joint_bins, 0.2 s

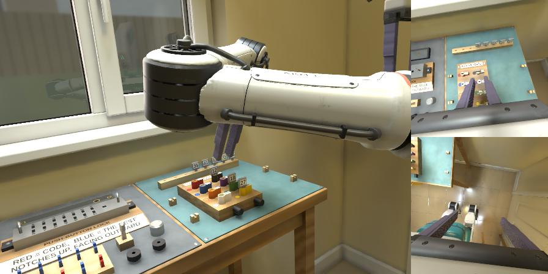R joints 143 47 -94 107 -43 111 -112, 303 -205 1145, 0 0 -100, 0 -100 0, 128. L joints 106 52 -91 112 -99 84 -119, 525 224 972, 45 0 -90, 0 -100 1, 27. Torso joints 280. Base. Camera -37 627 1174, 83 -52 -22, -55 -83 -9

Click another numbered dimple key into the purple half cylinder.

128 128 128 128 128 128 128 255 119 108 127 87 125 119 108 54 128 128 128 128
